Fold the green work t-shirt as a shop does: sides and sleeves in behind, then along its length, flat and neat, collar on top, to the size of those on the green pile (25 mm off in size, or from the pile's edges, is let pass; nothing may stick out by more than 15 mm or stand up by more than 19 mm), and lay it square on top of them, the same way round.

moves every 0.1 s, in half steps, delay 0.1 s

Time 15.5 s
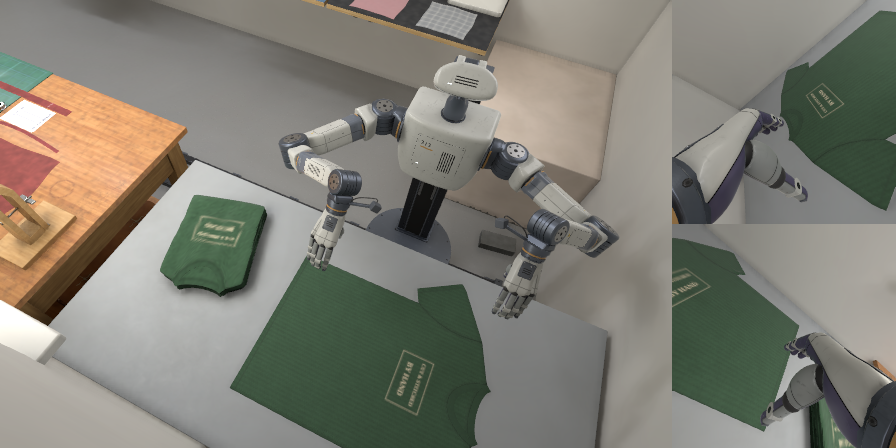C557 R508768400500600500458500409096t515488623i521606624m504606625r487607622l472604602e478756486 L623757364500600500542500591096t515512623i521394624m504394625r487393622l472396602e700754408

hold
R492496508500502500500
R481492519500506500500
R467486531500510500500
R461484539500512500500
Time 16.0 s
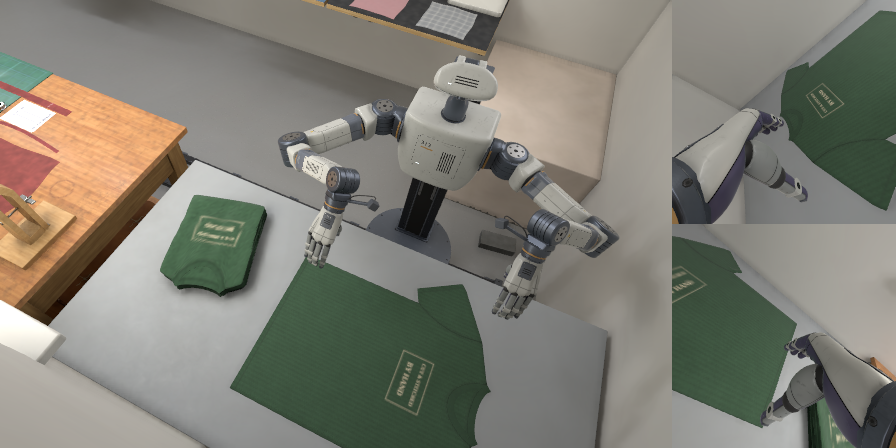C557 R504767403500600500454500411096t515488623i521606624m504606625r487607622l472604602e476755489 L623757364500600500542500591096t515512623i521394624m504394625r487393622l472396602e700754408

R455482543500514500500
R453480547500516500500
R449478549500516500500
R446478554500518500500
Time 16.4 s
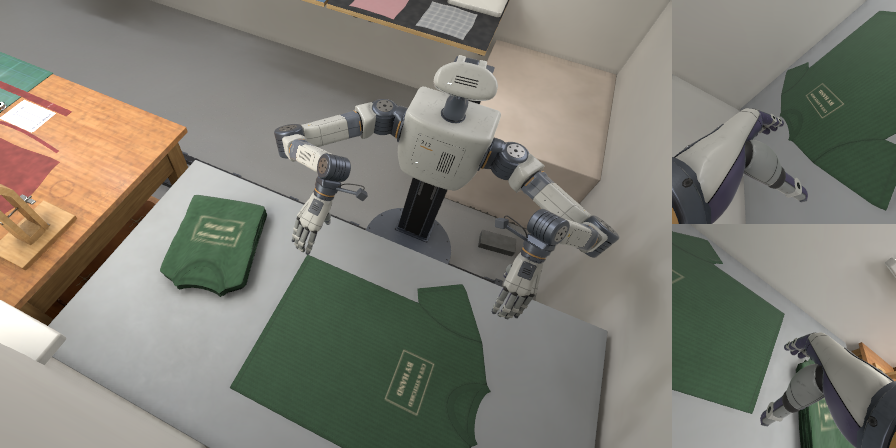C557 R495763413500600499445500416096t515488623i521606624m504606625r487607622l472604602e472754498 L623757364500600500542500591096t515512623i521394624m504394625r487393622l472396602e700754408

R442476556502518500500
R442476558502518500500
R440474560500520500500
R438474562500520500500
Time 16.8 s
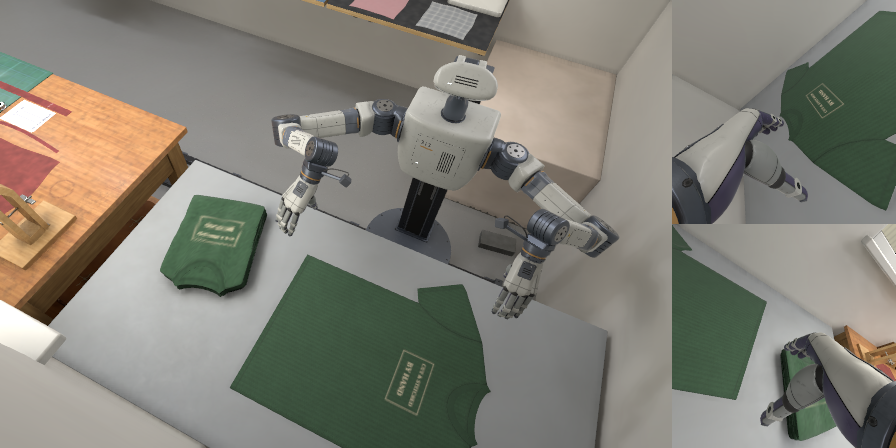C557 R483758425500600500434500425096t515488623i521606624m504606625r487607622l472604602e469752509 L623757364500600500542500591096t515512623i521394624m504394625r487393622l472396602e700754408

R436474562500520500500
R436474562502520500500
R436474562500520500500
R440474560500520500500
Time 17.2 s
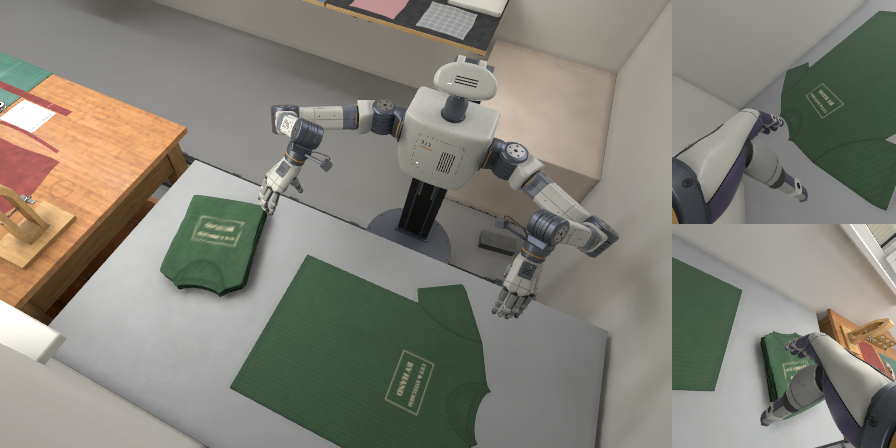C557 R470752437500600500424500435096t515488623i521606624m504606625r487607622l472604602e467750520 L623757364500600500542500591096t515512623i521394624m504394625r487393622l472396602e700754408

R440476558500520500500
R442476558502520500500
R444478554502518502500
R447478552500516502500
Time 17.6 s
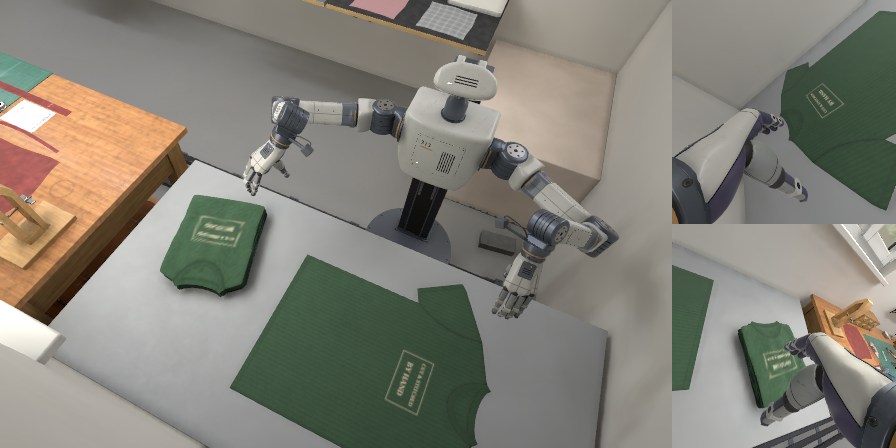C557 R458747449500600500416500446096t515488623i521606624m504606625r487607622l472604602e467749528 L623757364500600500542500591096t515512623i521394624m504394625r487393622l472396602e700754408

R451480547500514500500
R455482543500514500500
R461484539500514500500
R465486533500512500500
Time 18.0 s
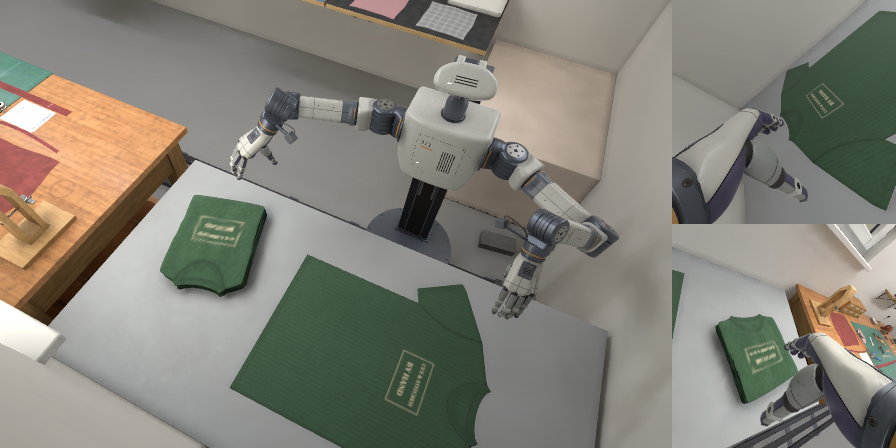C557 R448744458500600500411500455096t515488623i521606624m504606625r487607622l472604602e467749533 L623757364500600500542500591096t515512623i521394624m504394625r487393622l472396602e700754408

R477490525500508500500
R488496510
hold
R500500498
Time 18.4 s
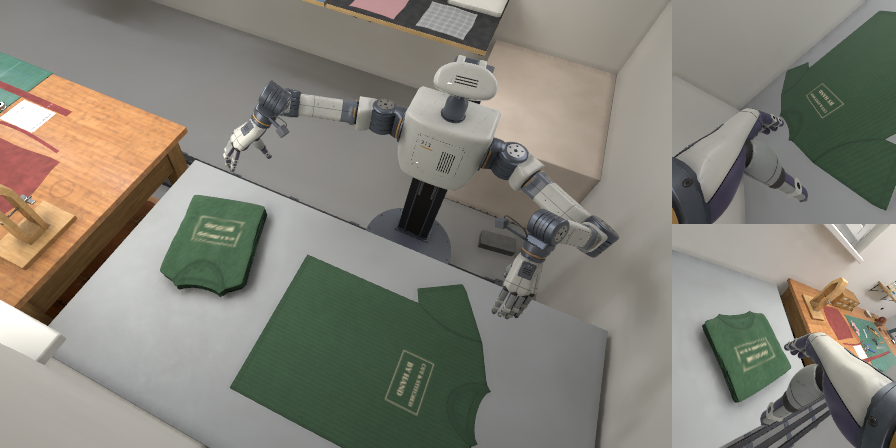C557 R445742462501600499409500458096t515488623i521606624m504606625r487607622l472604602e467748535 L623757364500600500542500591096t515512623i521394624m504394625r487393622l472396602e700754408

hold
hold
R502502496
R506504488498498498500
R511508478494496494500
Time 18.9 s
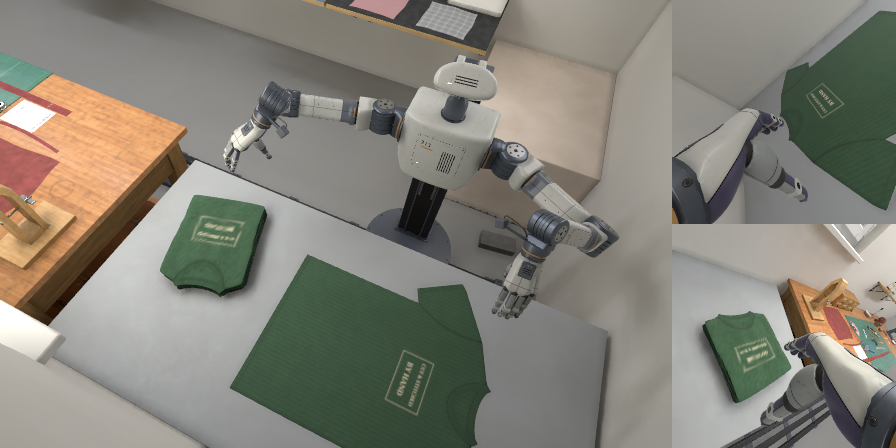C557 R446743461501600499410500457096t515488623i521606624m504606625r487607622l472604602e467748534 L623757364500600500542500591096t515512623i521394624m504394625r487393622l472396602e700754408

R517512466488496490500
R525518455484496486500e500502498
R532520445479494481500e500500498
R542520437477494475500e500500498
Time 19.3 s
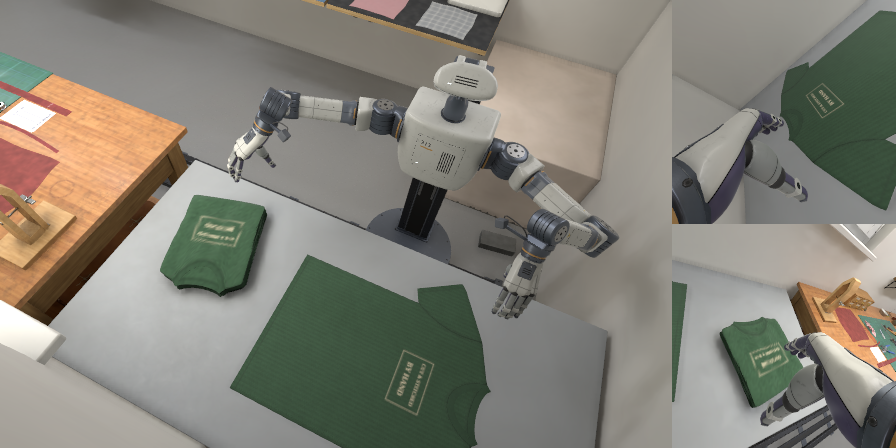C557 R451746451510599489411504454096t515488623i521606624m504606625r487607622l472604602e467749533 L623757364500600500542500591096t515512623i521394624m504394625r487393622l472396602e700754408

R552524430475494469500e500502494
R562524424471496461500e500504494
R572522420469498453500e498512490
R582518420468500443500e500508488
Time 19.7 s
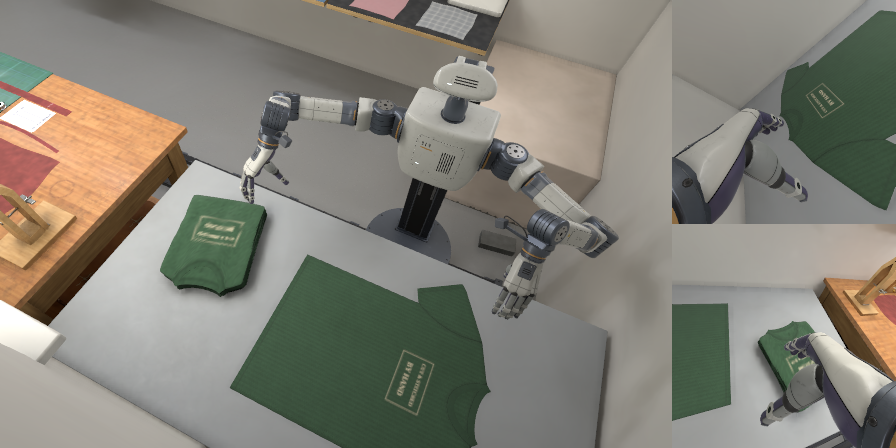C557 R464750435536589471416517449096t515488623i521606624m504606625r487607622l472604602e467750531 L623757364500600500542500591096t515512623i521394624m504394625r487393622l472396602e700754408

R590514419470504435500e500506490
R594506423472508425500e500510490
R596494423474512415500e500508488
R590488429479518403500e500512488
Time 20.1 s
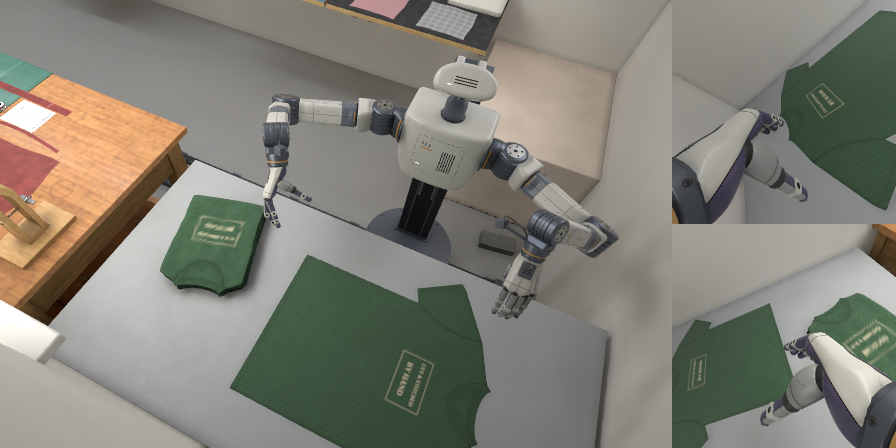C557 R484750418571553454430547447096t515488623i521606624m504606625r487607622l472604602e467751529 L623757364500600500542500591096t515512623i521394624m504394625r487393622l472396602e700754408

R576480434485522394500e500516488
R560474436493526386500e500514486 Le500500498
R542472437499530380500e500512486
R518476437506534374500e500514486
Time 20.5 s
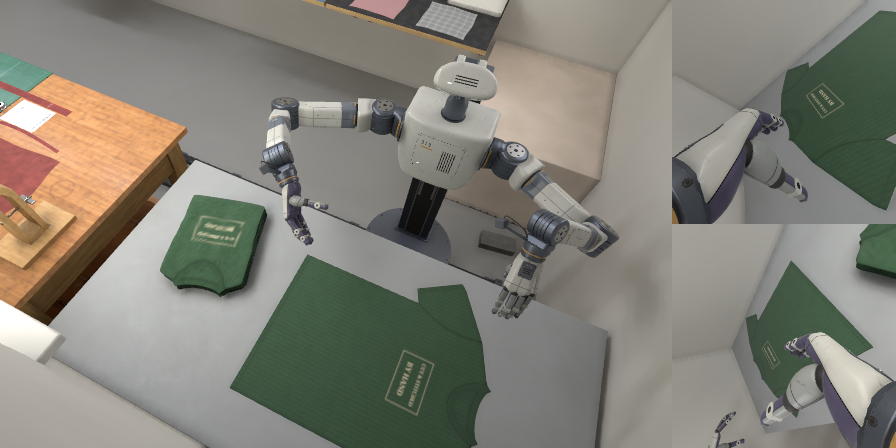C557 R498743404578489438473583451096t515488623i521606624m504606625r487607622l472604602e467754526 L623757364500600500542500591096t515512623i521394624m504394625r487393622l472396602e700754408

R496482438512536368500e500514484
R474490441516538365500e501518482
R458500443518538363500e501518480
R453514449520536369500e501512480
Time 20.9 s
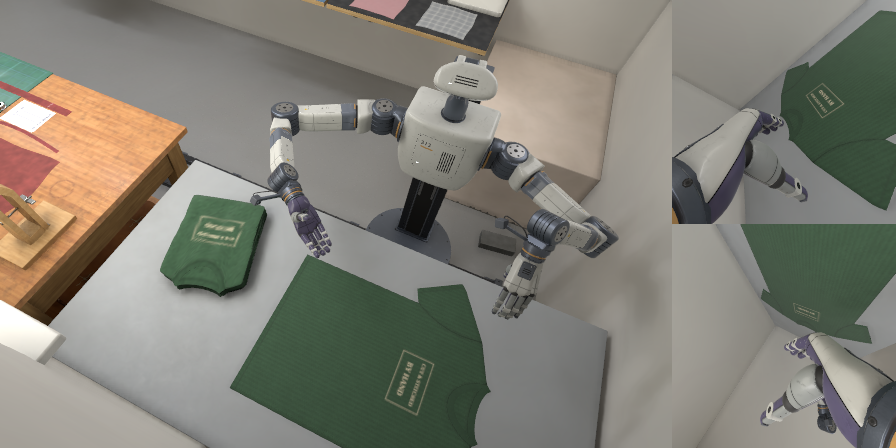C557 R492738391523445420544579458096t515488623i521606624m504606625r487607622l472604602e467757522 L623757364500600500542500591096t515512623i521394624m504394625r487393622l472396602e700754408

R453524451520536371500e503516472
R461526457519532381500
R475532463519528387500
R489536468521526395500e505508468
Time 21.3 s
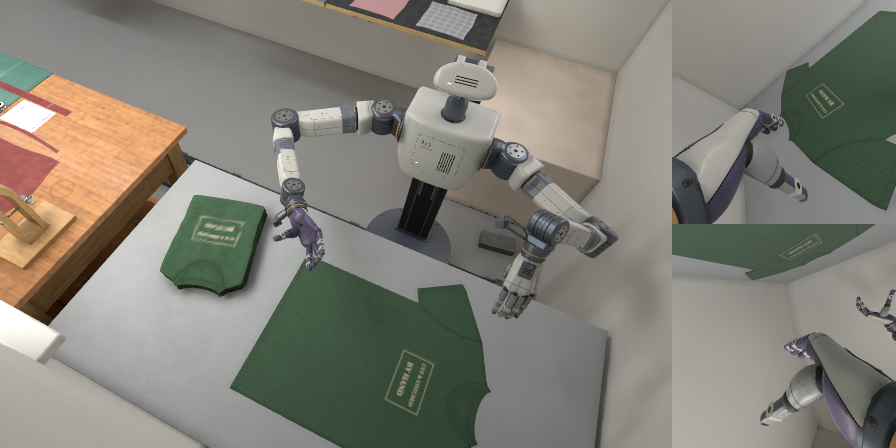C557 R481744382461464415582528450096t515488623i521606624m504606625r487607622l472604602e468760516 L623757364500600500542500591096t515512623i521394624m504394625r487393622l472396602e699755408

R503538474523524401500e507512464
R513542480527522407500e509514462
R518546489529522409500
R518552499533526409500
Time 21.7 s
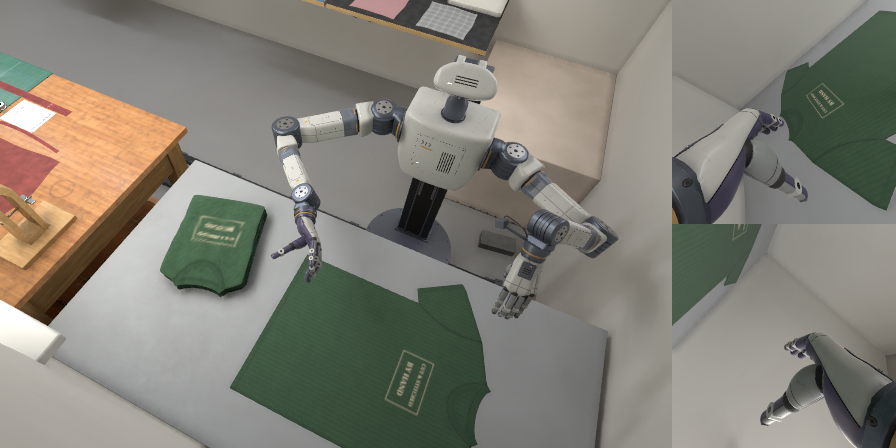C557 R482755378439515422576483438096t515488623i521606624m504606625r487607622l472604602e469762508 L623757364500600500542500591096t515512623i521394624m504394625r487393622l472396602e700754408

R514556512537530411500
R507554522540534415500
R499550532538538419500
R493544540536542427500e502486490
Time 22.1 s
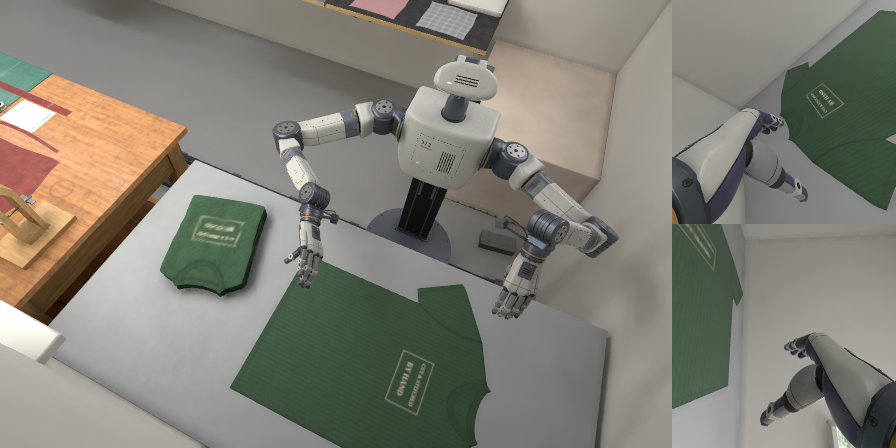C557 R484768383450568447541465416096t515488623i521606624m504606625r487607622l472604602e470762504 L623757364500600500542500591096t515512623i521394624m504394625r487393622l472396602e700754408

R487534546532544435500e500482496
R483526548530546443500e498482502
R483518548527546449500e498480502
R485514546525544455500e498484504
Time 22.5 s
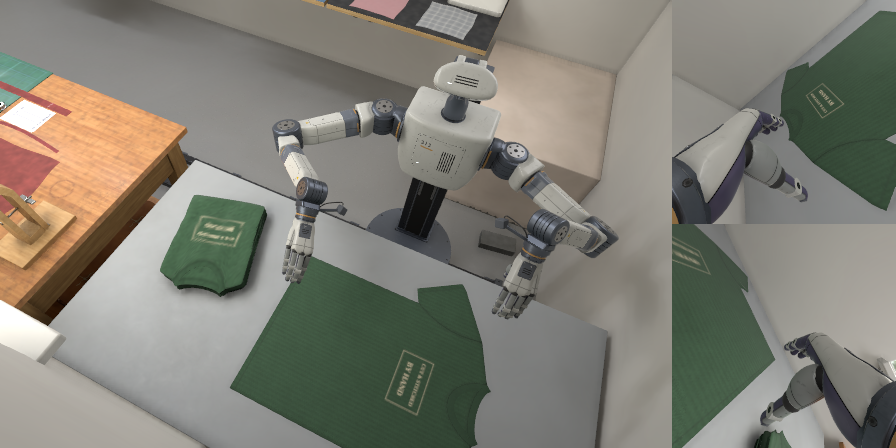C557 R482775394473594477498475403096t515488623i521606624m504606625r487607622l472604602e470758504 L623757364500600500542500591096t515512623i521394624m504394625r487393622l472396602e699755408

R487508542521540463500e498484504
R489506538517536469500e498486504
R491504532515532476500e498488504
R493502528513526482500
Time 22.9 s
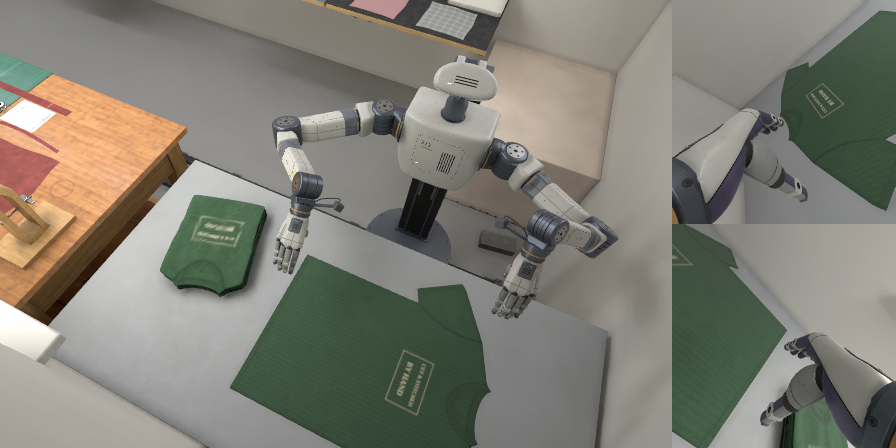C557 R481777403492600494468492406096t515488623i521606624m504606625r487607622l472604602e470755505 L623757364500600500542500591096t515512623i521394624m504394625r487393622l472396602e699755408

R495500520512520486500
R496502516508514490500
R498500508504508494500
R500500504
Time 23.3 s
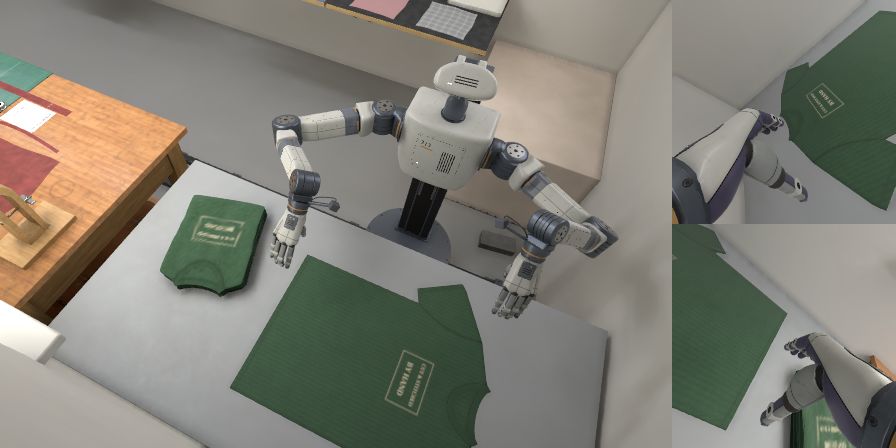C557 R480777406500600500458500409096t515488623i521606624m504606625r487607622l472604602e470754505 L623757364500600500542500591096t515512623i521394624m504394625r487393622l472396602e699755408

hold
hold
R500512498t500510501i500490501m500489500r500489500l500492504 L500518490t500490501i500510501m500511500r500511500l500508504
R502524496t500512501i500488501m500488500r500488500l500491505 L499538480t500489501i500512501m500512500r500512500l500509505
R502536492t500513501i500487501m500488500r500489500 L499556470t500487501i500513501m500512500r500512500
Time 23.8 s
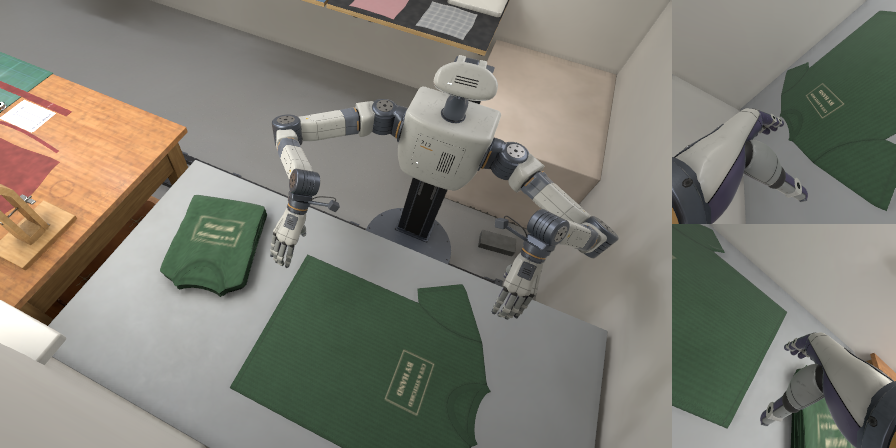C557 R480779406500600500458500409092t515493624i521599626m504601625r488601622l472600604e470755505 L623759363500600500542500591092t515507624i521401626m504400625r488399622l472400604e700756408

R502540490t500512500i500489500m500488500r500488500l501493503 L499562466t500488500i500511500m500512500r500512500l501507503
R504546490t500505500i500499500m500497500r500494500l501494502 L499570462t500495500i500501500m500503500r500506500l501506502
R504550490t500512500i500495500m500497500r500494500l500493502 L499576460t500489500i500505500m500503500r500506500l500507502e506520506
R504552490t500504500m500495500r500496500l500498501 L497582458t500496500m500505500r500504500l500502501
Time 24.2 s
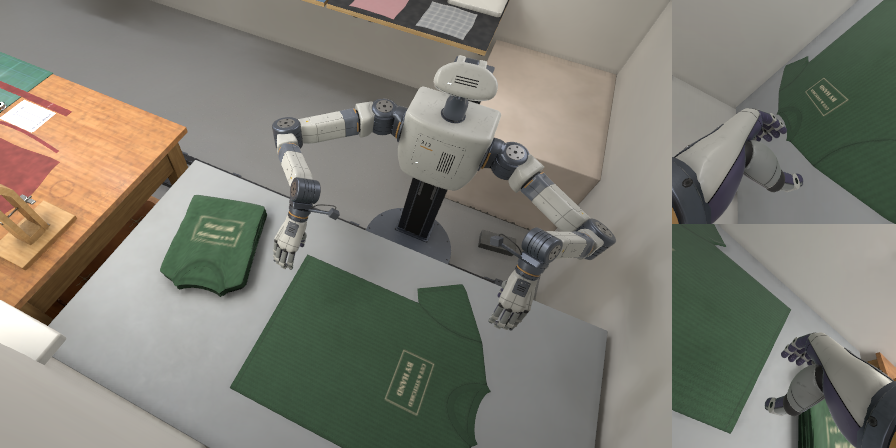C557 R481787404500600500458500409069t515506624i521589626m504590625r488589622l473591608e470759505 L623772356500600500542500591069t515495624i521411626m504411625r488412622l473409608e701761409

R504554490t500504500i500496500m500495500r500496500l500496501 L497584456t500496500i500504500m500505500r500504500l500504500
R504554488i500497500m500495500r500497500l500497500e502516498 L497586454i500503500m500505500l500503500
R504554488t500513499i500494500e504514492 L499584454t500488499i500505500
R504554490t500499500i500498500e504514492 L499582456t501474496i500513499m500506499
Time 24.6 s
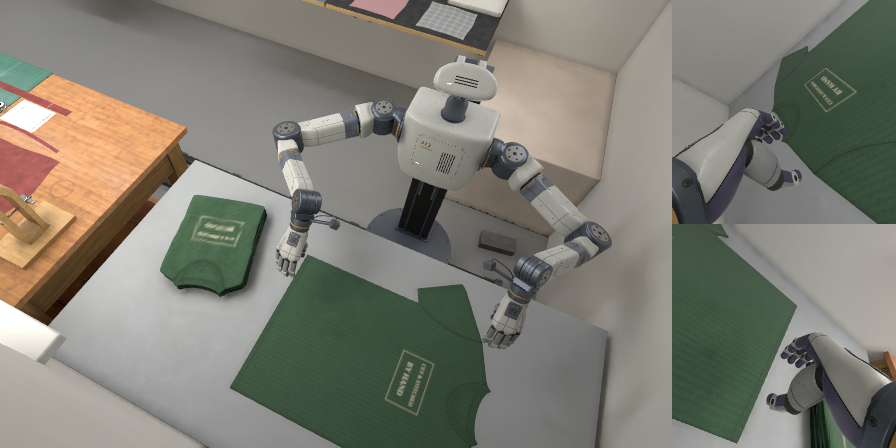C557 R482798402500600500458500409059t515511624i521585626m504584625r488584622l473586609e471763504 L622790346500600501542499591059t515490624i521415626m504416625r488415622l473414609e701766409

R506552490t500497500 L499578460t500496500i500502500m500502500
R504548490t500493500 L499574462t500511501i500497500m500499500
R502542492 L497566464
R502536494 L499558468
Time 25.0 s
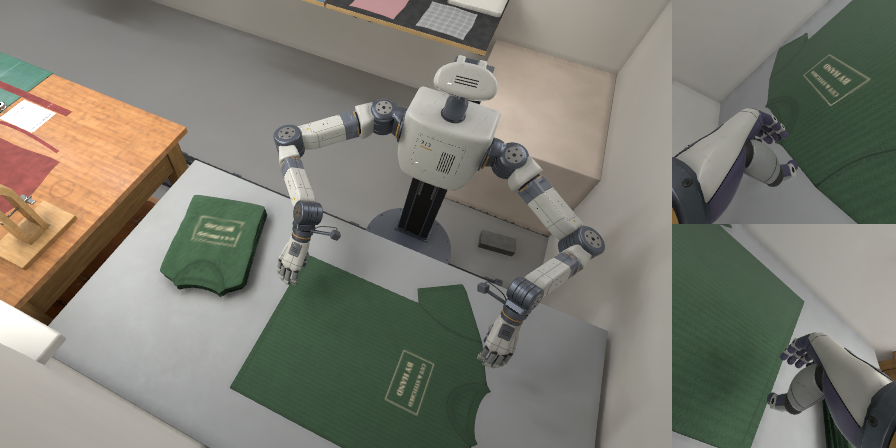C557 R483808400500600500458500409058t515511624i521583626m504584625r488584622l472586609e471766503 L622805338500600501542499591051t515484624i521419626m504418625r488416622l472414609e698772409

R502530494 L499548476
R502518496 L500528486
hold
hold
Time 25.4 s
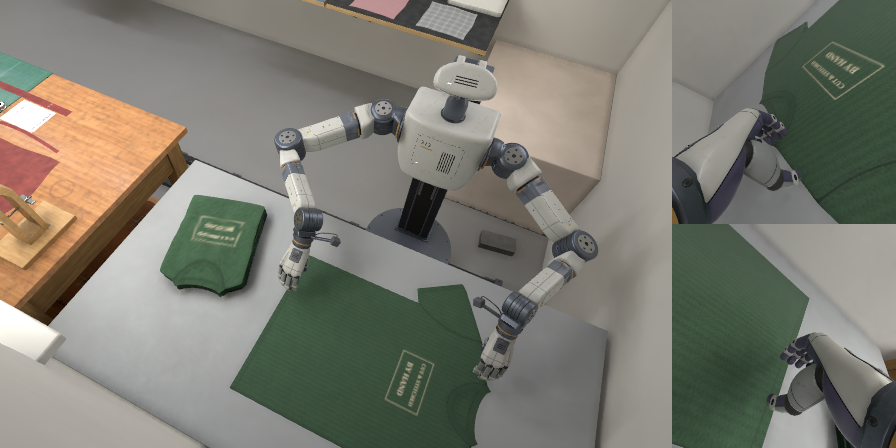C557 R483814399500600500458500409058t515510624i521583626m504584625r488584622l472586609e472768502 L622814334500600500542500591058t515490625i521417626m504417625r488416622l472414609e696774408

hold
R500500500
hold
R500504500 L500504500
R500508500 L498506500
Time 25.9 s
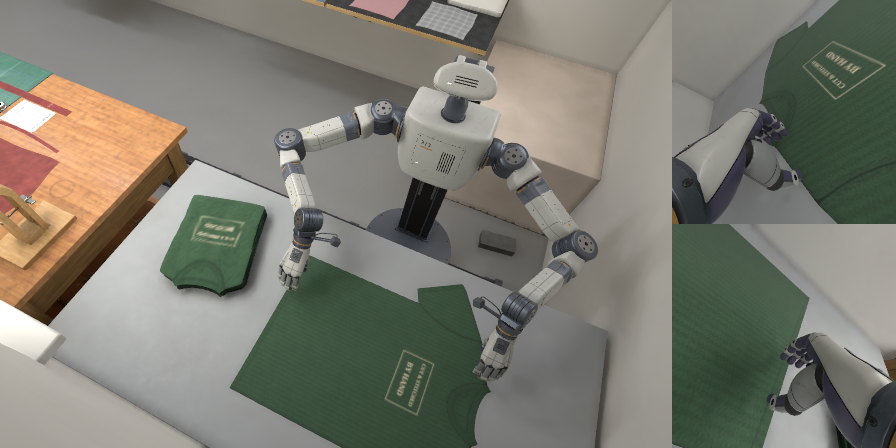C557 R483814399500600500458500409058t515510624i521583626m504584625r488584622l472586609e472768502 L622813334500600500542500591058t515490625i521417626m504417625r488416622l472414609e696774408

R500510500 L498510500
R500512500 L498512500
R500512500 L498514500
R500512500 L498512502
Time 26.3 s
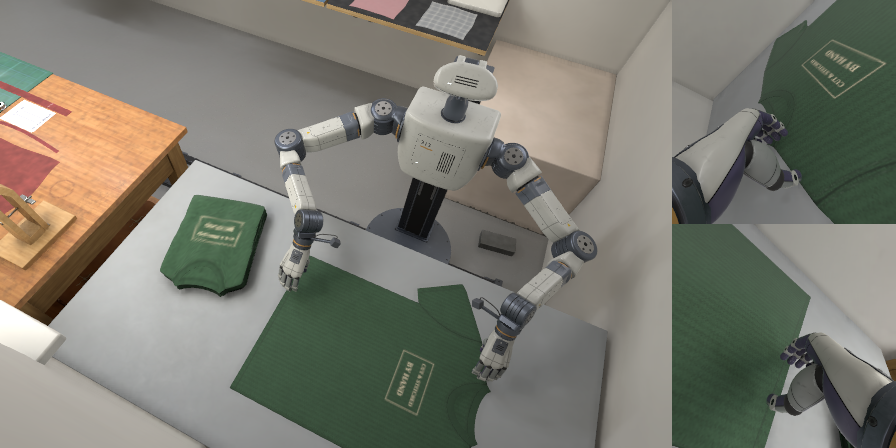C557 R483816399500600500458500409058t515510624i521583626m504584625r488584622l472586609e472769502 L622815334500600500542500591058t515490625i521417626m504417625r488416622l472414609e696775408

R500512498 L498512502
R500512500 L498512500
R500512500 L498512500
R500512500 L498512500
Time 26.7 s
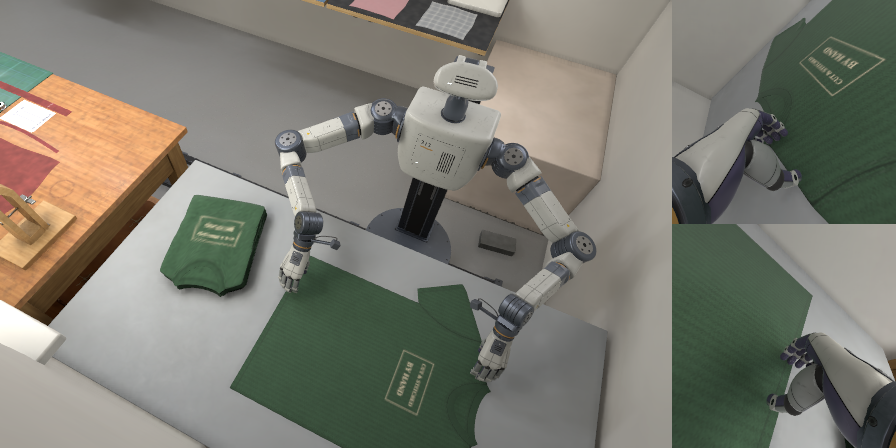C557 R483818399500600500458500409058t515510624i521583626m504584625r488584622l472586609e472770502 L621818334500600500542500591058t515490625i521417626m504417625r488416622l472414609e696776409

R500512500 L498512500
R500512500 L498512500
R500510500 L498510502
R500508500 L498508502
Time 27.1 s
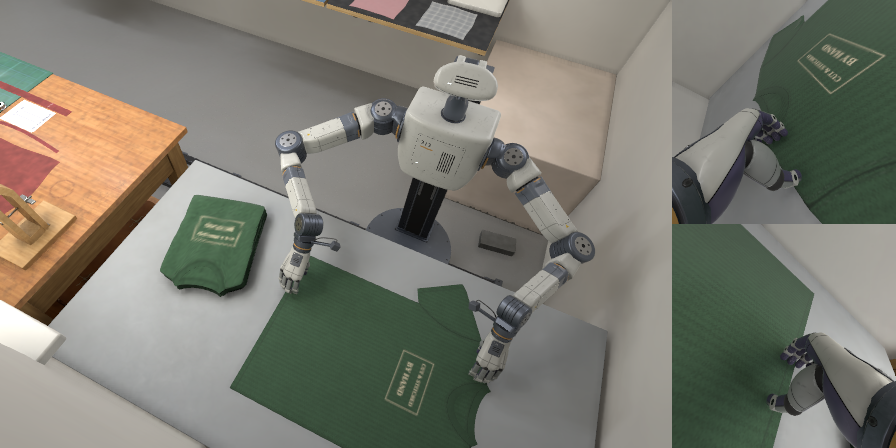C557 R483821399500600500458500409058t515510624i521583626m504584625r488584622l472586609e472771502 L621820334500600500542500591058t515490625i521417626m504417625r488416622l472414609e695777409

hold
hold
L500502500
R500504500 L500504500
R500506500 L500506500
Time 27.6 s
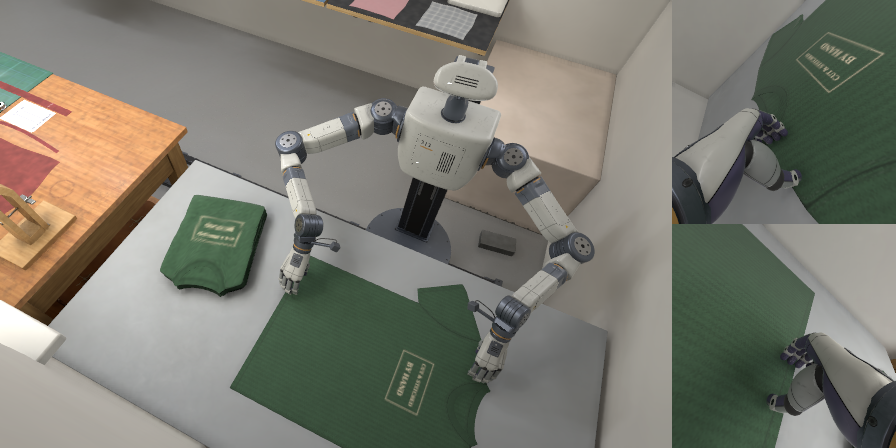C557 R483821399500600500458500409058t515510624i521583626m504583625r488584622l472586609e472771502 L621821334500600500542500591058t515490625i521417626m504416625r488416622l472414609e695777409

Ri500500499
R500506500502500500500 L500506498500500500500
R500508500 L500508498
hold
L500508500t499499500
hold
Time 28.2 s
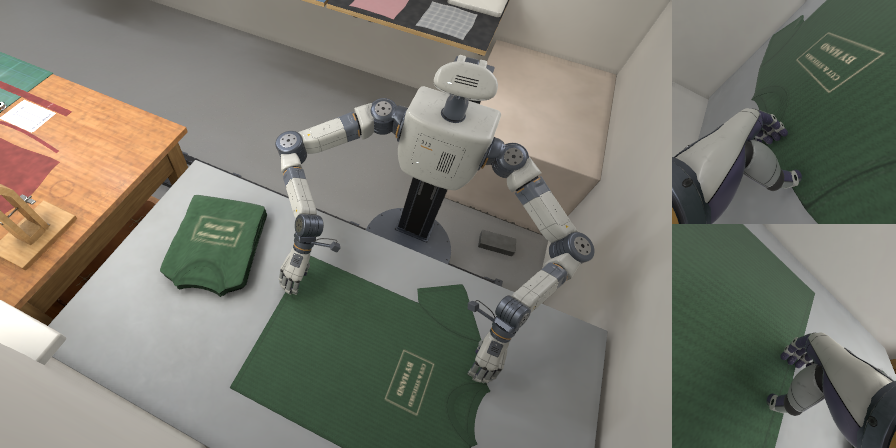C557 R483821399500600500458500409058t515510624i521583625m504584625r488584622l472586609e473772502 L621821334500600499542501591058t515490624i521417626m504416625r488416622l472414609e695778409

R500510500 L500510500t499499499
Ri500500501 Li500499499
hold
Rt500500501
Lm500501501
Lt500500501i501500501
Rm500499500
Rt500503500i500495500m500495501r500495500l500494500 Lt500494501i500506501m500505501r500505500l500506500
Rm500495500 Lt500495500i500505500m500505500
R500510498m500495500r500495500l500495500 Li500505500m500505500r500505500l500505500
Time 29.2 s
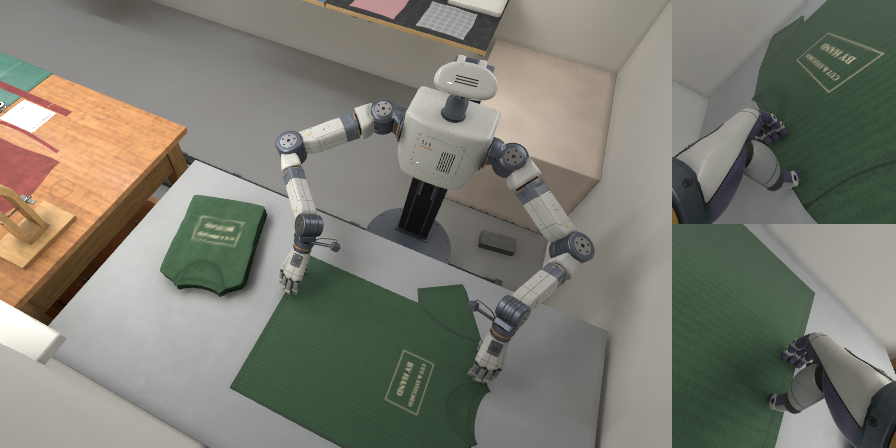C557 R483821399500600500458500409056t515511625i521582626m504582625r488582622l472583609e473772502 L621821334500600499542501591055t515488625i521419626m504418626r488418622l472417609e695778409

Rt500504500i500495500m500495500r500495500l500495500 L500510498t500496500i500505500m500506500r500505500l500505500
Ri500495500m500495500r500495500l500494500 Lt500496500i500505500r500505500l500506500
R500508500i500495500m500495500r500495500 Lt500496500i500505500m500505500r500505500
Rt500505500i500494500m500495500r500495500l500495500 Lt500496500i500506500m500505500r500505500l500505500
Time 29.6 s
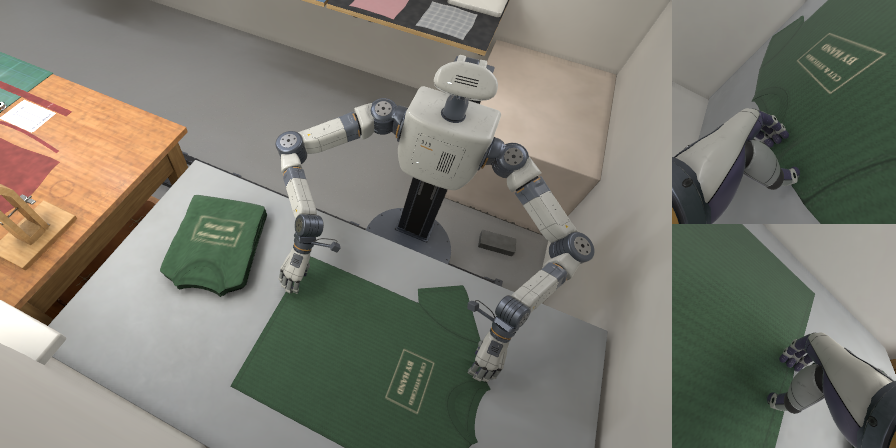C557 R483821399500600500458500409049t515513625i521577626m504576625r488575622l472576609e473772502 L621821334500600499542501591046t515485625i521424626m504424625r488424622l472424609e695778409

Ri500494500m500495500r500495500l500495500 Lt500495500i500506500m500505500r500505500l500505500
Rt500506500i500494500m500495500r500495500l500495500 Lt500495500i500506500m500505500r500505500l500505500
Rt500506499i500493499m500495500r500495500l500495500 Lt500495500i500506500m500505500r500505500l500505500
R498510500t500507499i500493499m500495500r500495500l500495500 Lt500495500i500506500m500505500r500505500l500505500
